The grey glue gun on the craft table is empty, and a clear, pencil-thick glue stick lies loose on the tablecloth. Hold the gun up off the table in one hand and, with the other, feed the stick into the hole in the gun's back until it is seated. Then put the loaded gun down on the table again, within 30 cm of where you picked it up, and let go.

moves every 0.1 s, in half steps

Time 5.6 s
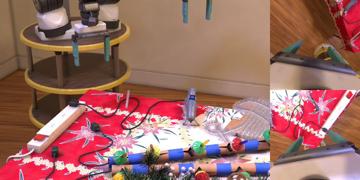C524 R457652658500600500410500457110e418552731 L569638754500600500410500457110e508535809

R498498502500500500496 L498498502
R503502508500502500500 L495502488498502500500
R507508515500504500488 L493508468498506498494
R517518529500508500500 L489514445496510498500
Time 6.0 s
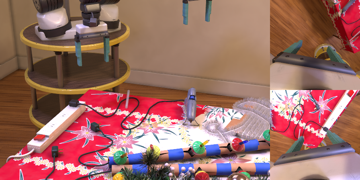C524 R458653660500600500409500459098e418552732 L568639749500600499408500460104e508536807

R526524540500512500490 L487520423494514499496
R531530549500514500500 L486526409492518499500
R535534553500516500490 L483526403492518497496
R535536555500516500500 L483526403492518497500
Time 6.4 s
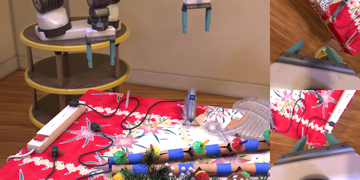C524 R466660671500600500405500470078e423550736 L565645729501600494404499472096e512541798

R537536557500516500490 L483526403490518497496
R537534555500516498500 L483526403490518497500
R535534555500516498490 L485526405490518497496
R535536555500516500500 L483526403492518497500
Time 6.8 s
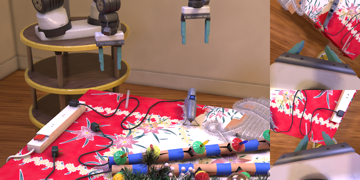C524 R474668683500600500402500482058e429549740 L562651708501599487401499486088e515549787

R537538555500516500491 L483526405492518497496
R535538555500516500500 L483526403490518497500
R533538555500516500491 L483526403490518499497
R535540553500516500500 L483528405492518499500
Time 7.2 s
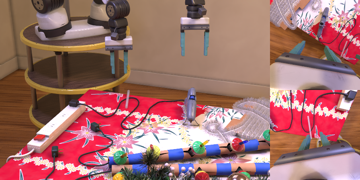C524 R482677694500600500400500494040e437551744 L559657686500598481400500500081e517561775

R533544551500514500492 L483530405492518497496
R530548547500512500500 L483532405490516497500
R528552544500512498500 L484534407490516497500
R519556530500510498500 L486544415492514497500
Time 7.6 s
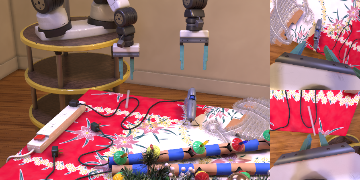C524 R489688704500600500400500503032e445555747 L556665666499597475401502512077e517578762

R507558515 L485554427494512497500
R501548506 L492554451
R498534502500500500500 L494546474498502500497
R498518502 L497528492498500500497
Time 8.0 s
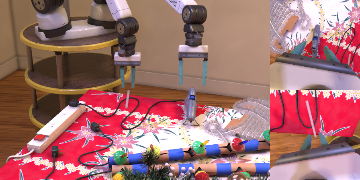C524 R490698705500600500400500505032e450561745 L554676656498596474401502517077e515596752

L498510500
hold
hold
hold
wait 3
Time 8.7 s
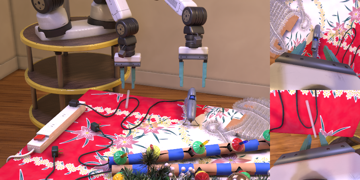C524 R490698705500600500400500505032e450562745 L554677656498596473401503516074e516597752

R496498500 L494496505
L495496507
hold
R498498502 L496498504
hold
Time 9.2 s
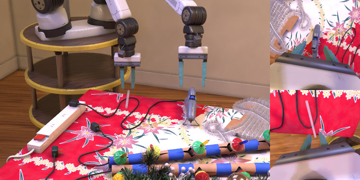C524 R490698705500600500400500505032e450561745 L554677656498596473401503516074e516596753

hold
R498506500500500500494 L496514498500500500495
R498516500 L497532492500500500487
R498526502 L497548488
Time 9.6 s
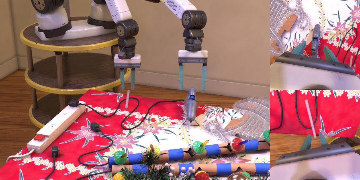C524 R490701705500600500400500505027e451563744 L554681655498596473401502516074e515600751

R498528502 L497552488500500498482
R498522500 L495546490
R498516500 L495532492
L496516498
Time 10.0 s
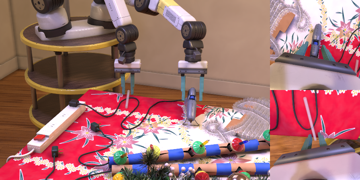C524 R490706705500600500400500505026e453566742 L554691652499596474401503516056e513613748

hold
R498498502
R498500502500500500474 L497496506498500500460
L497498506498500500460
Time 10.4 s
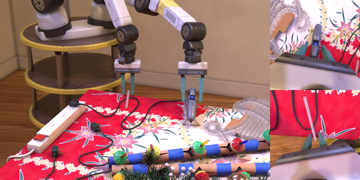C524 R490706705500600500400500505026e453566742 L554691652499596473401503516056e513614748

L496498504500500500460
R498498500 L494498505
L492498505500500500460
L497498506500500498490
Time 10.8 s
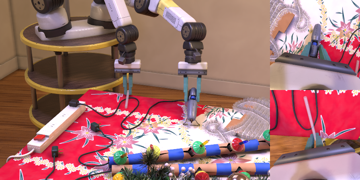C524 R490706705500600500400500505009e453566742 L554691652498596473401503516035e513615747

L497498506500500498490
L497498506500500500490
hold
hold
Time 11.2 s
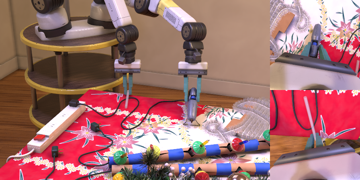C524 R490706705500600500400500505009e453566742 L554691652498596473401503516035e513615747

hold
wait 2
R500476502500500498500 L495476507
R502452502 L495454507500498502500
R512426505505500491500 L489436513499488510500
